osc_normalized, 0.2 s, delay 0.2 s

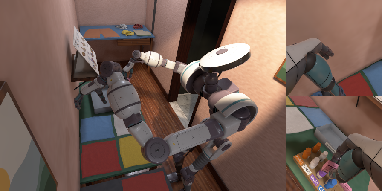R 434 -724 174, 0 1 -100, 91 41 0, 15, tips 21 38 153, 30 73 155, 6 75 154. L 784 -101 446, 0 -1 -100, -100 0 0, 119, tips 22 14 152, 30 -130 154, 6 -130 154. Base. Camera 758 682 1110, -26 -74 -62, -96 28 7

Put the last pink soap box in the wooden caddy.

[0.011, -0.217, -0.005, 0.000, 0.001, -0.215, 0.99, 0.000, 0.000, 0.000, 0.000, 0.000, 0.000, 0.000, 0.000, 0.000, 0.000, 0.000, 0.000, 0.000, 0.000, 0.000, -1.00, 0.000, 0.000, 0.000, 0.000, 0.000, 0.000, 0.000, 0.000, 0.000, 0.000, 0.000, 0.000]
